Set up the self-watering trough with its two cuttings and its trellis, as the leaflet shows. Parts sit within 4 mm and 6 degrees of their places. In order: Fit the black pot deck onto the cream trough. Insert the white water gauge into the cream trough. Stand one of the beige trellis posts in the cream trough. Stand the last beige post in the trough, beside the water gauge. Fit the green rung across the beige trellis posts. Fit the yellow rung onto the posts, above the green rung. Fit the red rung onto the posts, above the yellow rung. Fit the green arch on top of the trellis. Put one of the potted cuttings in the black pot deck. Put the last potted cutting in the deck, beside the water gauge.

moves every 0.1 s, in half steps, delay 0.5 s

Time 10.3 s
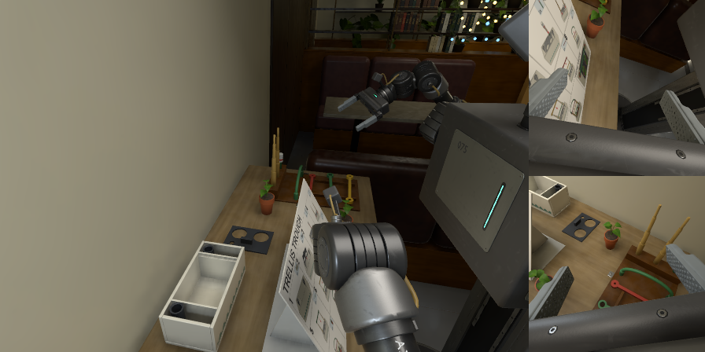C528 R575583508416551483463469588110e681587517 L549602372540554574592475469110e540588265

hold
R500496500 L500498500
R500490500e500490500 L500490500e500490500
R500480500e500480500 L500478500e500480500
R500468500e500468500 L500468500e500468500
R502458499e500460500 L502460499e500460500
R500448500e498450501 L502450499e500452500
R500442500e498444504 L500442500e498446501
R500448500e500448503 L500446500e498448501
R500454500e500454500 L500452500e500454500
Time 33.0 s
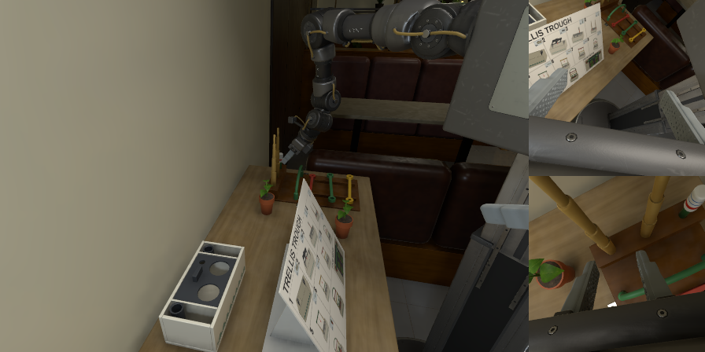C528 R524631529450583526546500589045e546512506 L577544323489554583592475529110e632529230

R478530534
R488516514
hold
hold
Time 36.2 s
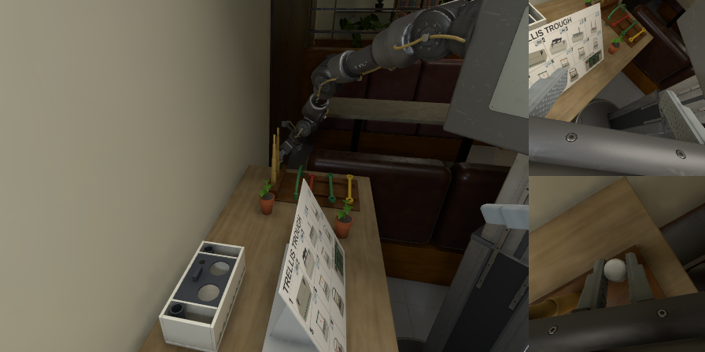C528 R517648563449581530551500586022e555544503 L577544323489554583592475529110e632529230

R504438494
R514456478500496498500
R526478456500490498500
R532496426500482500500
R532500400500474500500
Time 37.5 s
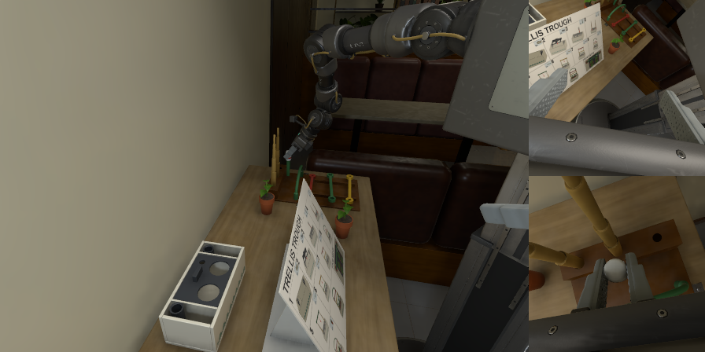C528 R525635533443581515524499597022e547521506 L577544323489554583592475529110e632529230

R456476362498436500500
R452476364498440500500
R448476368498444500500
R444476372498450500500
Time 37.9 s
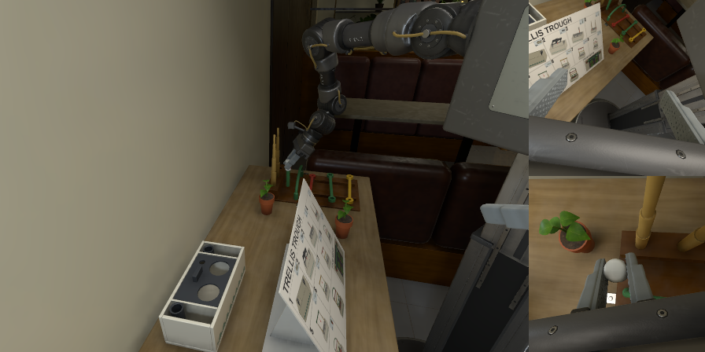C528 R521632509442581494489499599022e546517506 L577544323489554583592475529110e632529230

R440476374500456500500
R436476376500464500500
R432476378500472498500
R430476380500478498500
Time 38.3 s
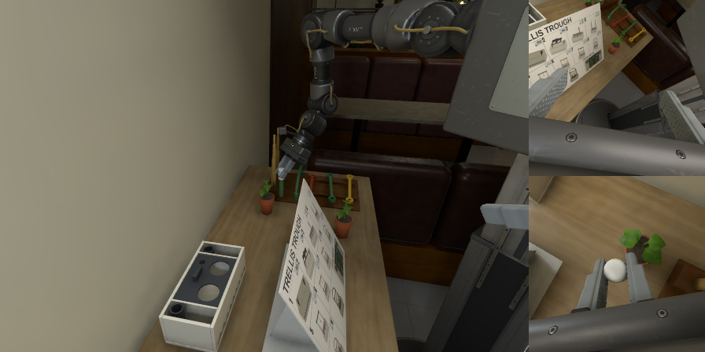C528 R513628483449581471450499587022e544510505 L577544323489554583592475529110e632529230

R426478384500484498500
R424482388500490500500
R422484390e460562460
R420486392500498500500e450558448
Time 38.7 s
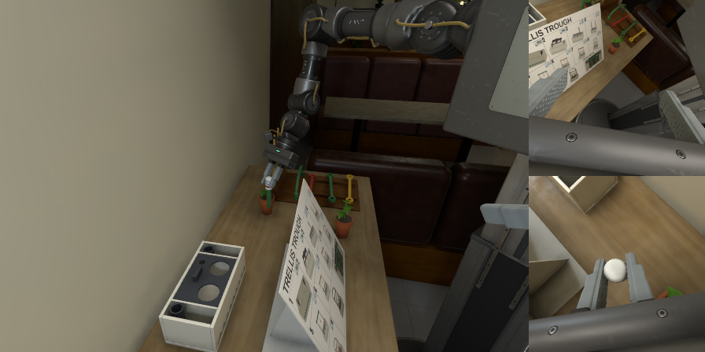C528 R500623455461581456425499566022e542509504 L577544323489554583592475529110e632529230

R416488392500498500500e444558436
R414494392500498500500e444564426
R416500398500496500500
R420508406500494500500
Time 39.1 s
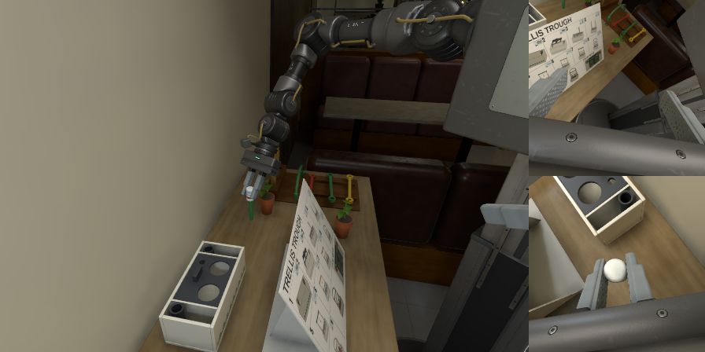C528 R485619432466581452419500558022e536520498 L577544323489554583592475529110e632529230

R436514428500494500500
R458518450500494500500
R480514476
R494506492
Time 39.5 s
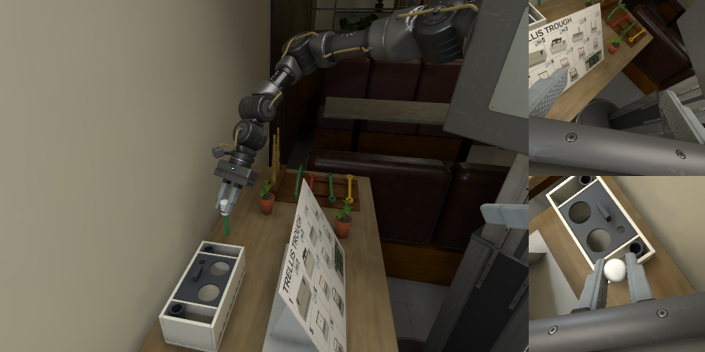C528 R468617411466581451418500557022e526532485 L577544323489554583592475529110e632529230

hold
hold
hold
hold
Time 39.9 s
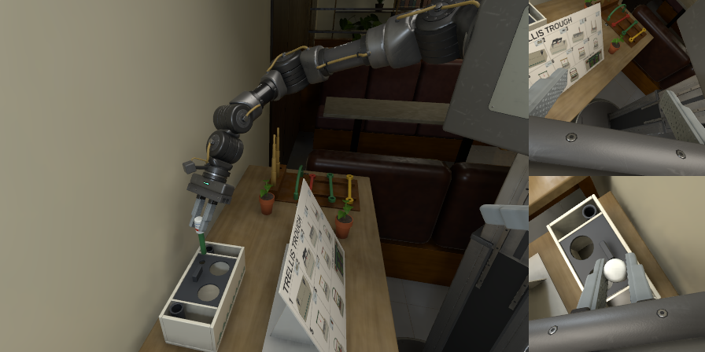C528 R457620398469581450415500553022e519538472 L577544323489554583592475529110e632529230

R502502500
R504506502498500500500
R504514502
R502522502
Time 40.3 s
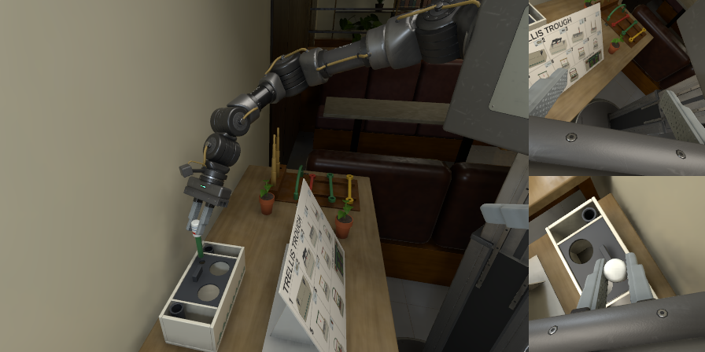C528 R457621398469581450415500553022e519538472 L577544323489554583592475529110e632529230

R502524500
R500520498
R500516500
R500514500
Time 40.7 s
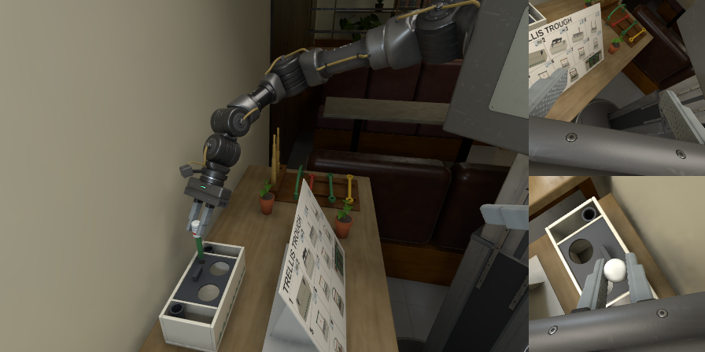C528 R457621398469581450415500553022e519539472 L577544323489554583592475529110e632529230

hold
hold
hold
hold
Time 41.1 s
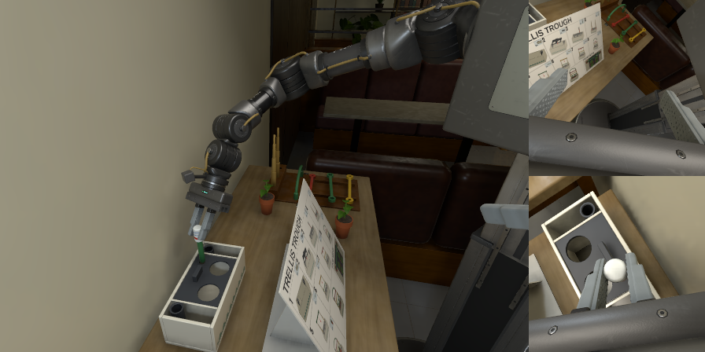C528 R457626398469580449415501553022e519541471 L577544323489554583592475529110e632529230

hold
hold
R502500500
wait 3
R502520500
R502540500
R502556500
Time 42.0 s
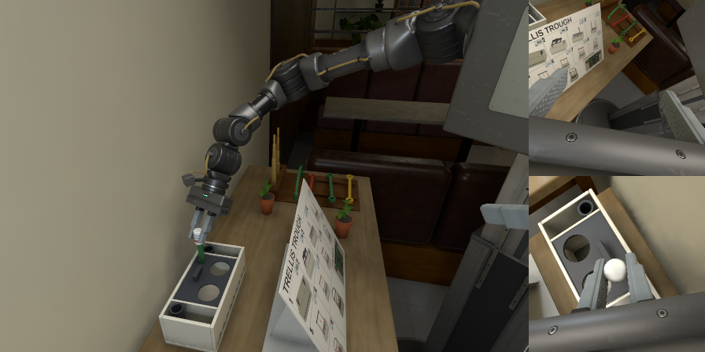C528 R457627398469580449415500553022e520542471 L577544323489554583592475529110e632529230

R498556500
R500554500
R500548500
R500538500
R500528500500500502520
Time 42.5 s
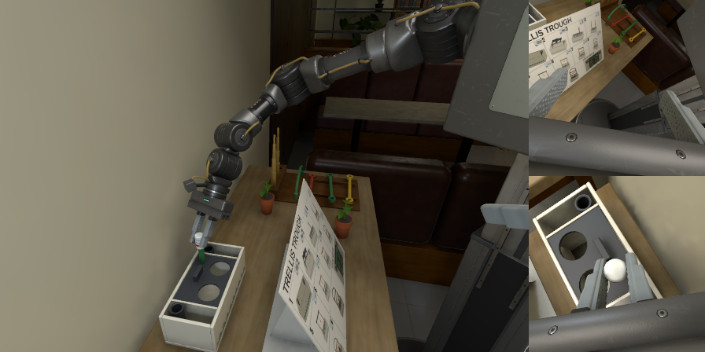C528 R458632398469580449415500553022e520544469 L577544323489554583592475529110e632529230

hold
hold
R500500500
hold
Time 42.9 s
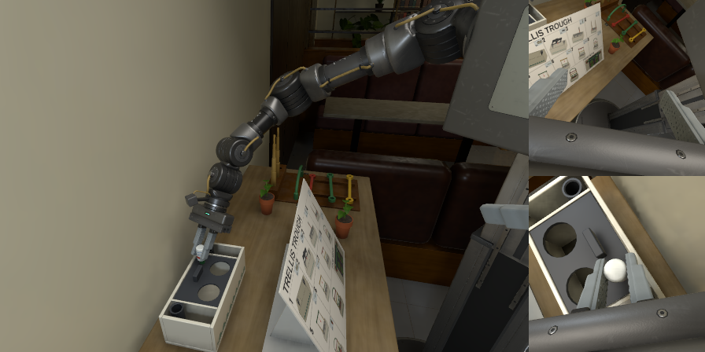C528 R457643398469580449415501553022e520550464 L577544323489554583592475529110e632529230

hold
hold
hold
R508480512
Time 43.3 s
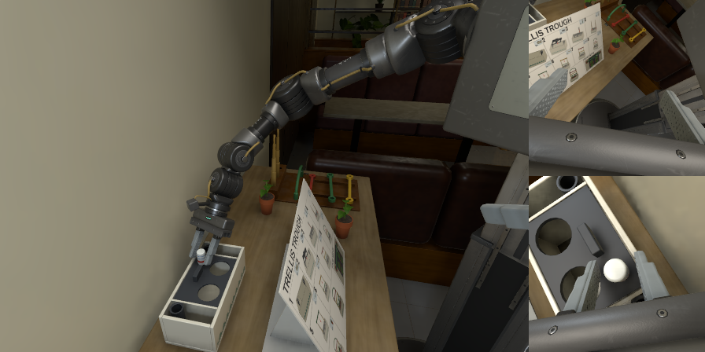C528 R457645398468580449415500553042e521552463 L577544323489554583592475529110e632529230

R516460528
R524452548500508500500
R532458562500516498500
R542462584500524498500
R552464604500528500500
R562466616500530500500
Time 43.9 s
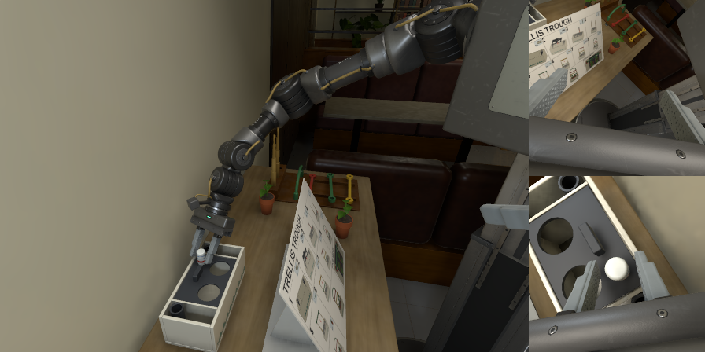C528 R458643399468580449415500553042e521552464 L577544323489554583592474529110e632529230

R568466620500530500492
R570466618500532498500
R570468616500536498500
R570470618502542498500
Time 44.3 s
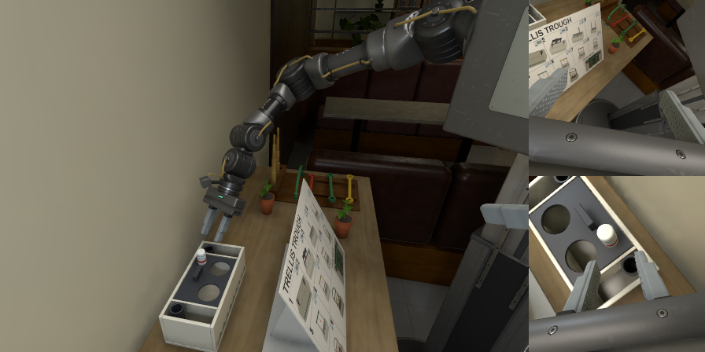C528 R465635413463581454422500563042e526543478 L577544323489554583592474529110e632529230

R572470620502548498500
R570470622500554498500
R568472624500558498500
R566474628500560498500
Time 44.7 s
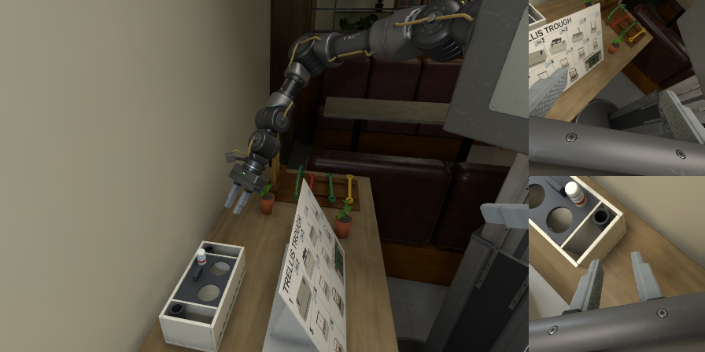C528 R478628436454581463437500578034e535528495 L577544323489554583592475529110e632529230

R564474630502562498500
R560476630502560500500e516450508
R556478634502558500500
R550480636500552500500
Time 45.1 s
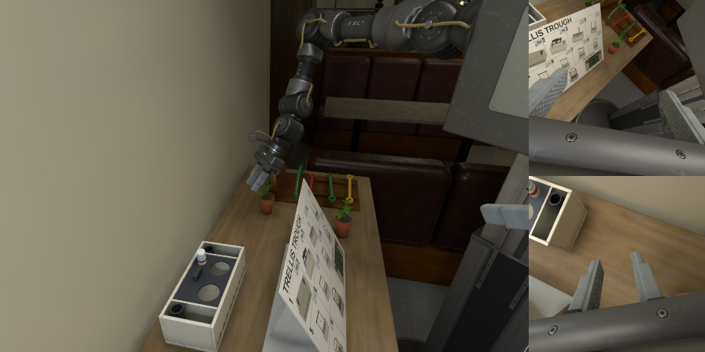C528 R494621462445582483471501596034e542508503 L577544323489554583592475529110e632529230

R546482636500544498500
R536488626500532498500
R528494614500522498500
R514502590502514500500
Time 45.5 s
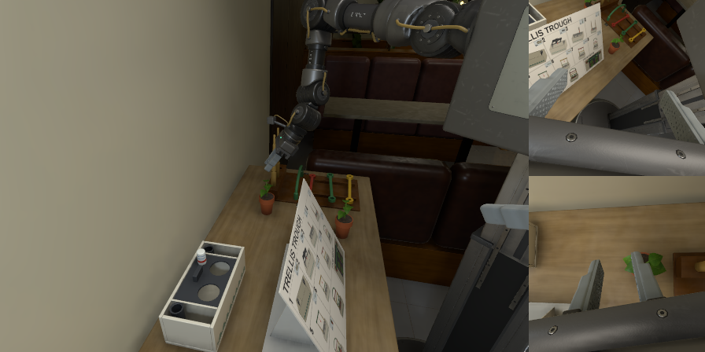C528 R506617488444582506512500599034e545498505 L577544323489554583592474529110e632529230

R506508564
R500508532500502500500
hold
hold
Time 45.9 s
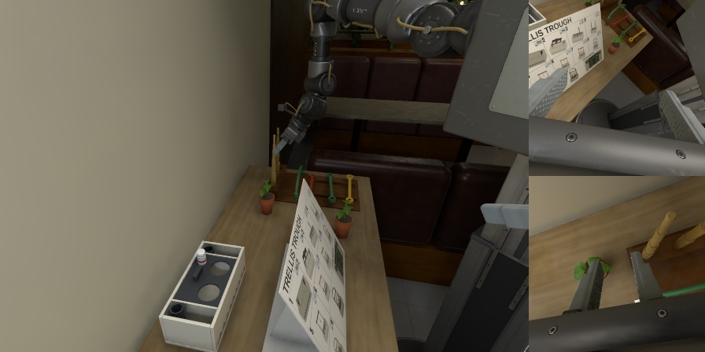C528 R513614513448583519535501594034e546492505 L577544323489554583592475529110e632529230

hold
hold
hold
R498502500
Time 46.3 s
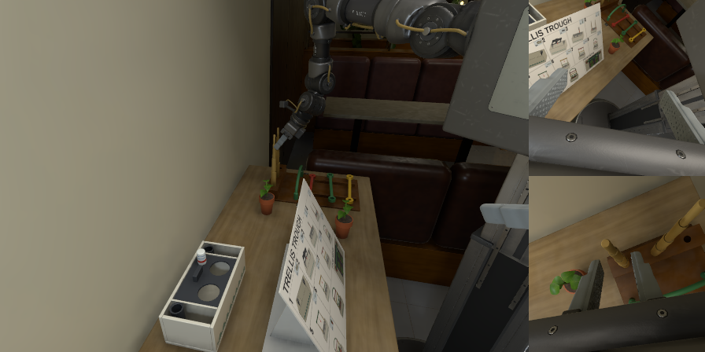C528 R514615522448583521538501592034e546494505 L577544323489554583592475529110e632529230

hold
hold
hold
R490516502
R478534506
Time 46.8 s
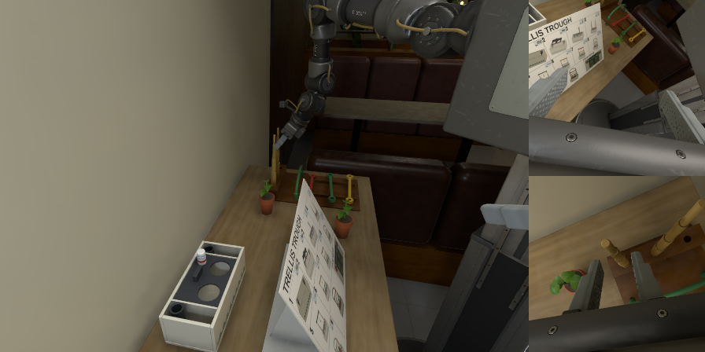C528 R514615522448583521538500592034e546494505 L577544323489554583592475529110e632529230

R472544510
R476540512
R484524508
R496510502
hold
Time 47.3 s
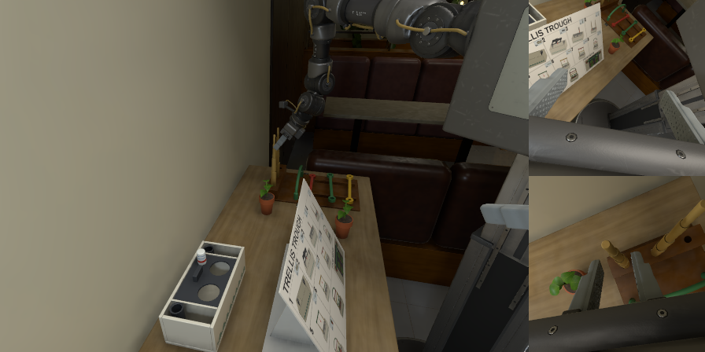C528 R513616522448583521538500592034e546495505 L577544323489554583592475529110e632529230

R502498498500500500466
hold
hold
hold
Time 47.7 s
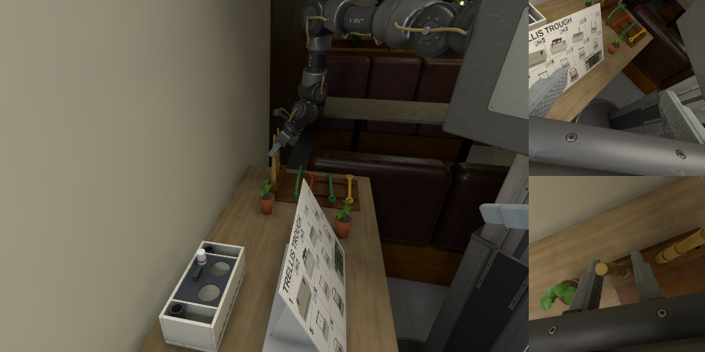C528 R508624524448583521538501592034e545502505 L577544323489554583592475529110e632529230

hold
hold
hold
hold
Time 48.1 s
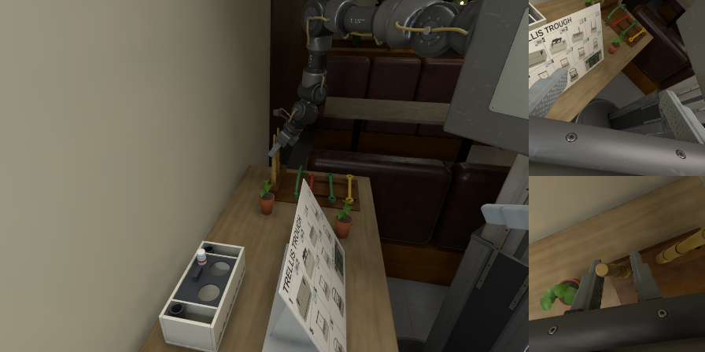C528 R508624523448583521538500592024e545502505 L577544323489554583592475529110e632529230

R502474500
R502450500
R500432500
R496436494
R480450480
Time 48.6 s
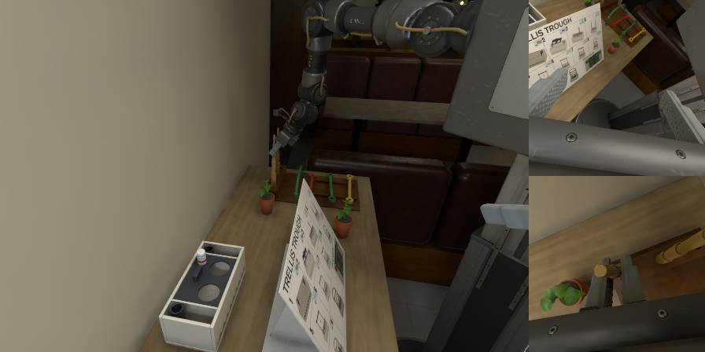C528 R508624523448583521538500592011e545502505 L577544323489554583592475529110e632529230

R458468460500496500500
R434478434500494500500
R418478412500490500500
R412476396500488500500
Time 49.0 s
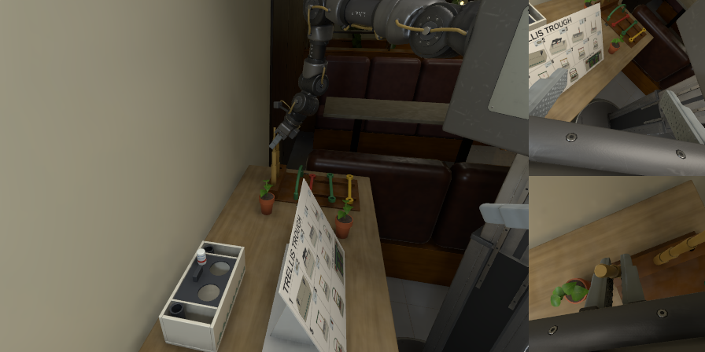C528 R508613523448583521538500592011e546492504 L577544323489554583592475529110e632529230

R414472388500486500500
R420470382500482500500
R426470380500480500500
R432472378500476500500
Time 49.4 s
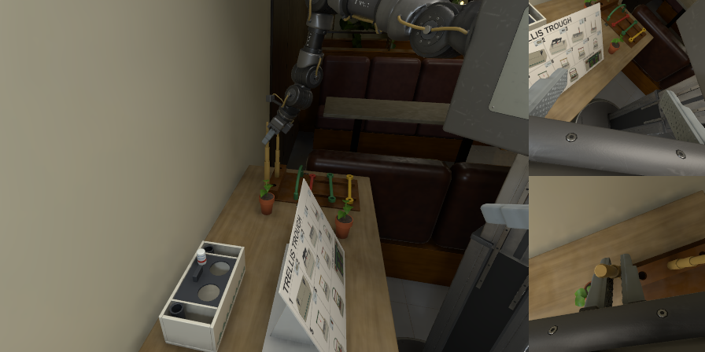C528 R497608512447583519535500594011e546487503 L577544323489554583592475529110e632529230

R436470378500474500500
R444468372498470500500
R450466368498468500500
R456466366500464500500
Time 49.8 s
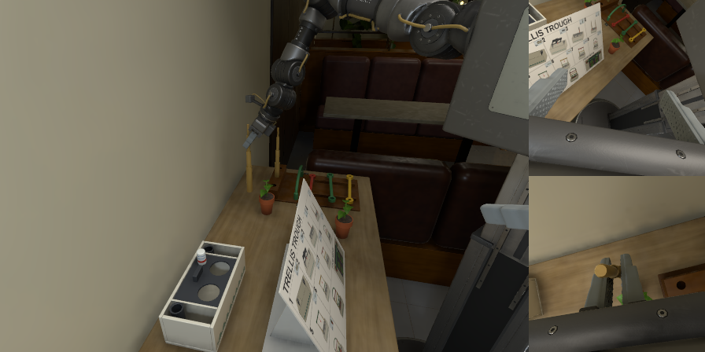C528 R483603492446583514525500597011e545488503 L577544323489554583592475529110e632529230

R462468366500462500500
R466470364500462500500
R470472362500460500500e456592454
R474474358500460502500
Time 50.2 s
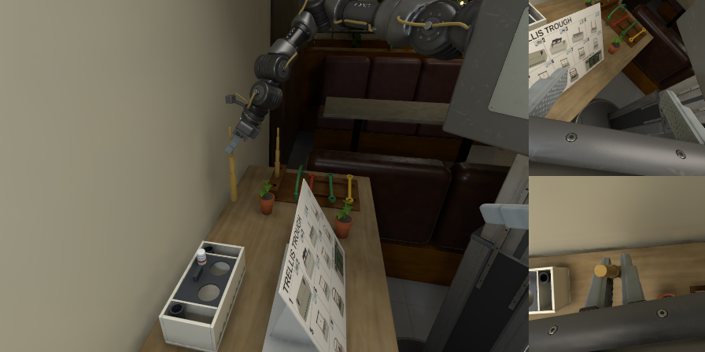C528 R470597468444583504507500600011e542497503 L577544323489554583592475529110e632529230

R478476356500458502500
R482482358500460500500
R482484356500462500500
R484492358500464500500
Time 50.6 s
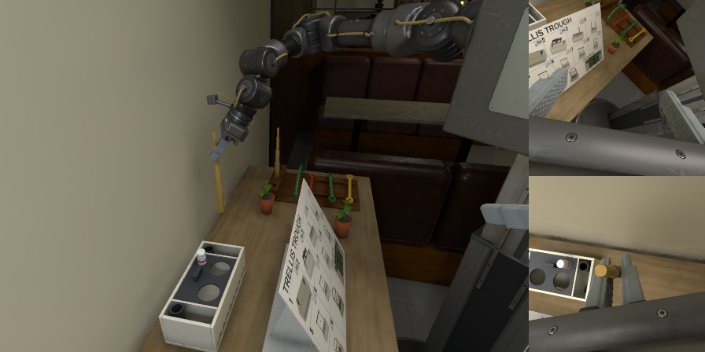C528 R463591441445583490482500598011e536514499 L577544323489554583592475529110e632529230

R482500358500466500500
R480508360500468500500
R478516362498472500500
R476526366498474500500
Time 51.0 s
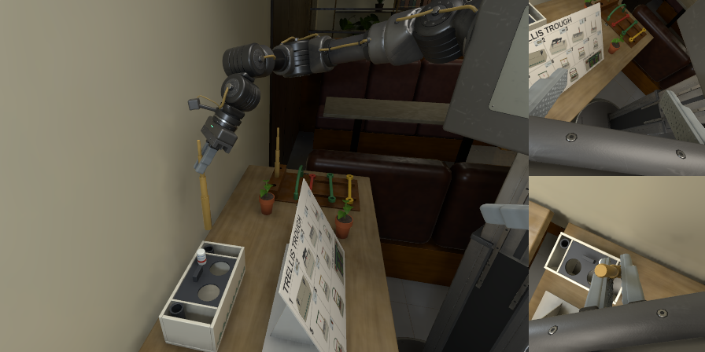C528 R458586410451583474453500588011e523532481 L577544323489554583592475529110e632529230

R474536378500474500500
R478542406500478502500
R482540440500486502500
R490526472
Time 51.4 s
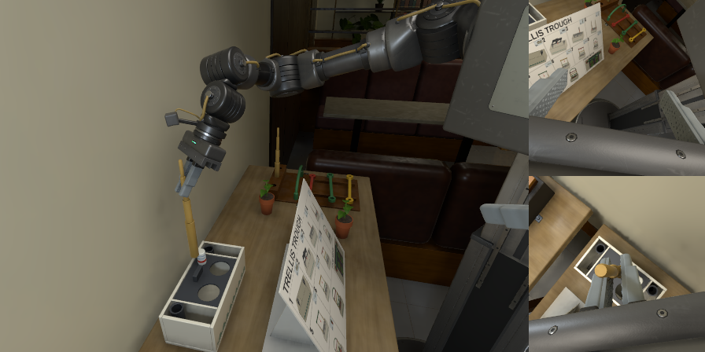C528 R454587382458583463434500576011e513540459 L577544323489554583592475529110e632529230

R496510494498498500500
hold
hold
hold
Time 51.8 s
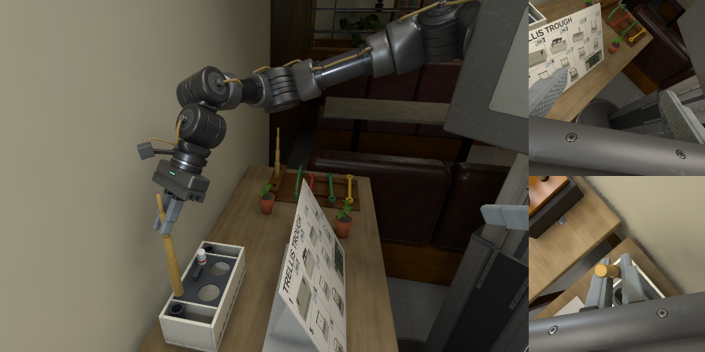C528 R450594363463583458424500566011e510543444 L577544322489554583592475529110e632529230

hold
R500502500
R500504502
R502516502502500500500
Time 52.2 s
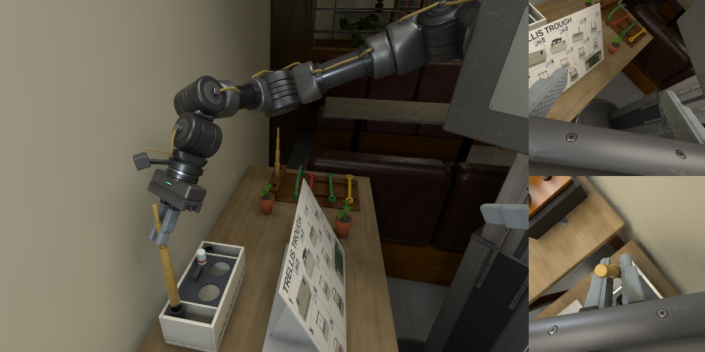C528 R449596361464583457423500564011e509544441 L577544323489554583592475529110e632529230

R502526502
R500532500
R500532500
R500540500
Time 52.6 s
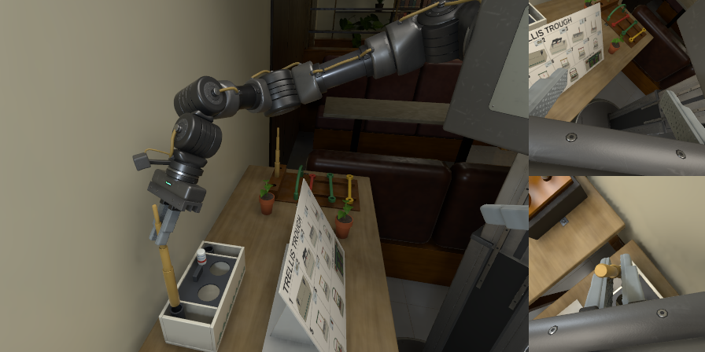C528 R449597361464583457423500564011e510544441 L577544323489554583592475529110e632529230

R502550502
R500554500
R500550500
R500538500
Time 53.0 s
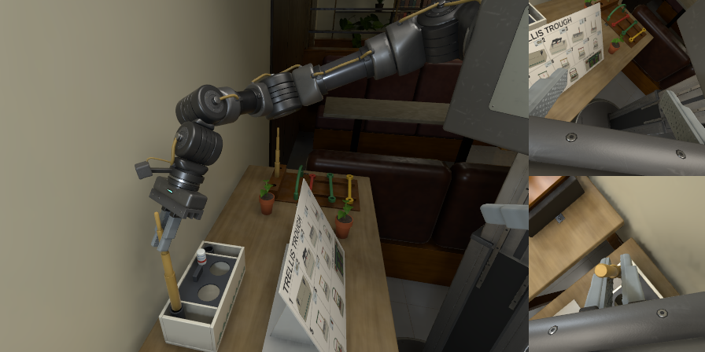C528 R449601362464583458423500564011e510546441 L577544323489554583592475529110e632529230

R502526500
R502514500
hold
R500500502
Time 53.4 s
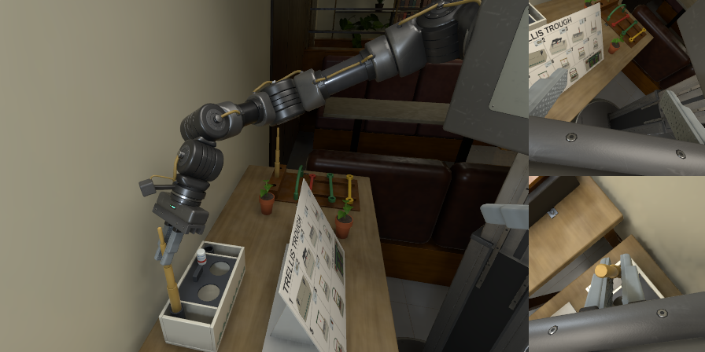C528 R449611362464583457423500564011e512550440 L577544323489554583592475529110e632529230

hold
hold
R500500500
R500500500500500500523
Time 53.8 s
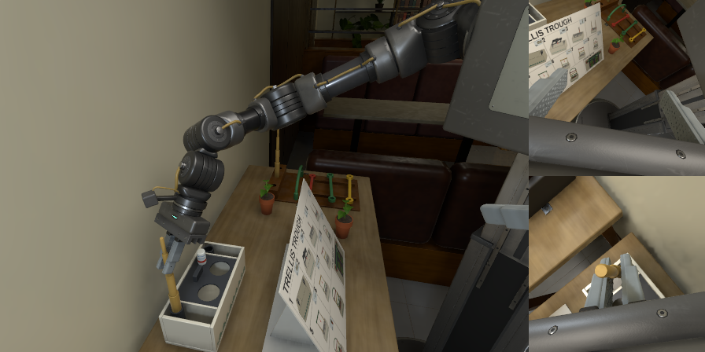C528 R449616362464583458423500564011e513552439 L577544323489554583592475529110e632529230

hold
hold
hold
hold
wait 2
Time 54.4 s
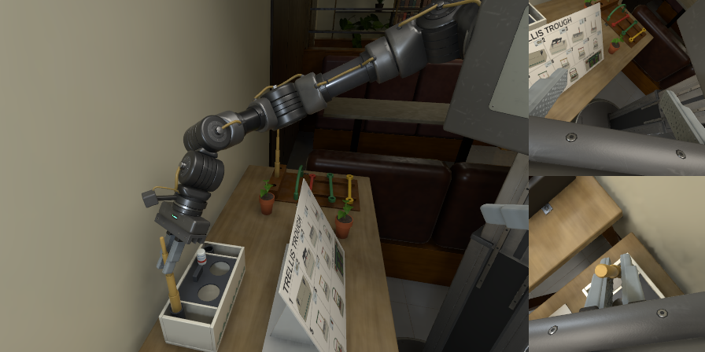C528 R449616362464583457423500564011e513552439 L577544323489554583592475529110e632529230

hold
R502496502
R508480510
R516462522
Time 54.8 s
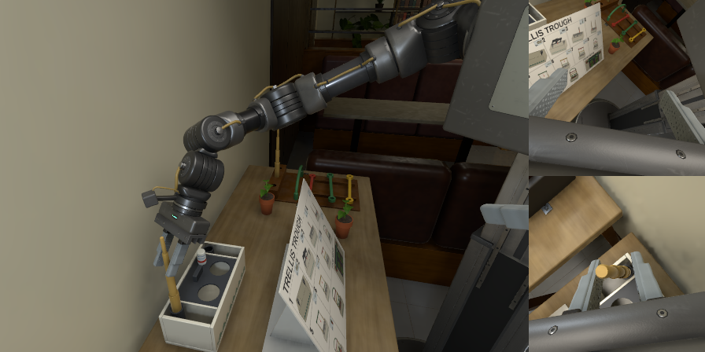C528 R449616362464583457423500564034e513552439 L577544323489554583592475529110e632529230

R522458536500504500500
R524466552500510500500
R530480580500518500500
R534490606500526500500
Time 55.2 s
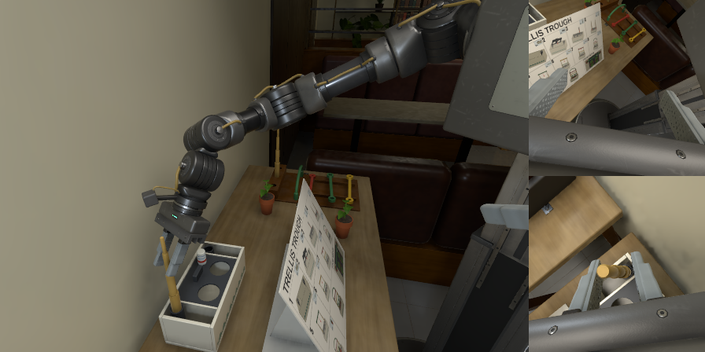C528 R449615362464583457423500564034e513552439 L577544323489554583592475529110e632529230

R538496624500532500500
R540498630500536500500
R542500634500540500500
R542502634500544500500
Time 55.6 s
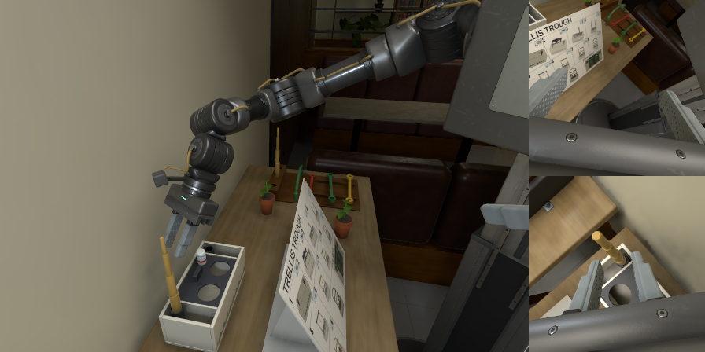C528 R453608370462583459426500567034e514550448 L577544323489554583592475529110e632529230

R542504632500550500500
R544504632500554498500
R544504634500558498500
R544504632500558500500
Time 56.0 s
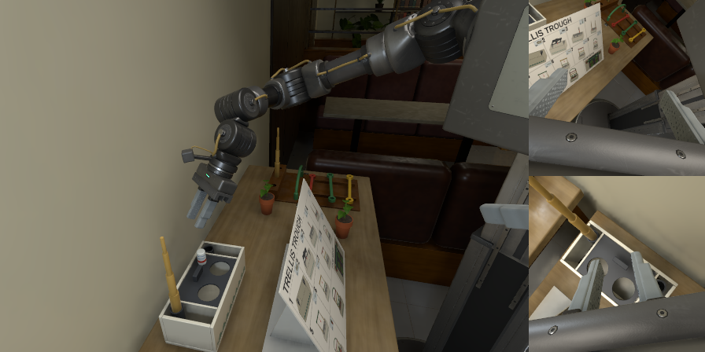C528 R461607394454583468443499582034e521547468 L577544323489554583592475529110e632529230

R544506630500560500500
R546506626500562500500
R544504624500562500500
R546504624502562500500
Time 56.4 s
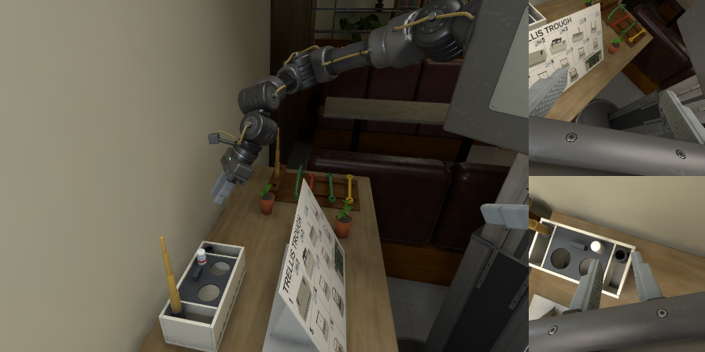C528 R470608423446583488479500598034e531535489 L577544323489554583592475529110e632529230

R546504624502562500500
R550506624500562498500
R552506632500562498500
R554506634500562500500
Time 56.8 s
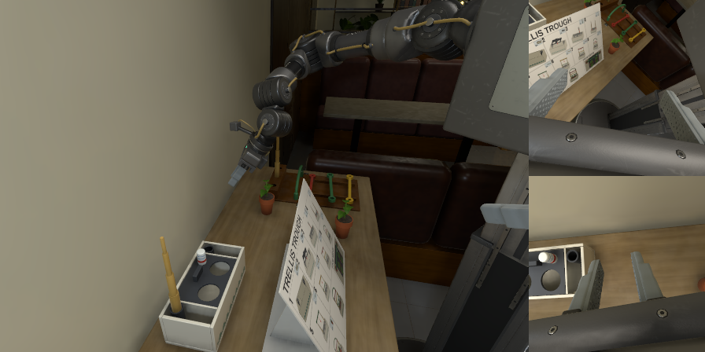C528 R479609448445583510520501598034e536524497 L577544323489554583592475529110e632529230

R556506634502558500500
R556506632502554500500
R556504630500548498500
R556504630500546500500
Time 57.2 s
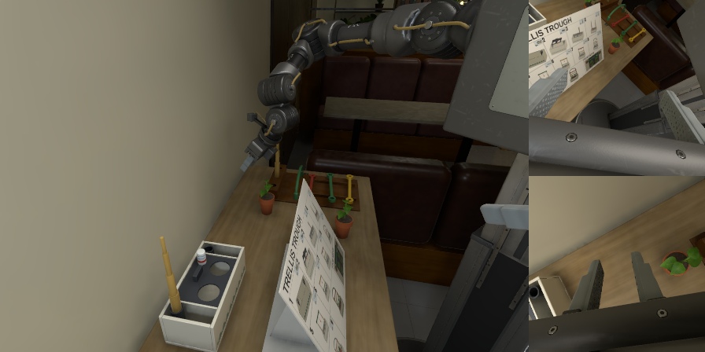C528 R488610469453583529553501585034e537518499 L577544323489554583592475529110e632529230

R554506628500542500500
R554508626500536500500
R550508624500532498500
R546510618500528500500
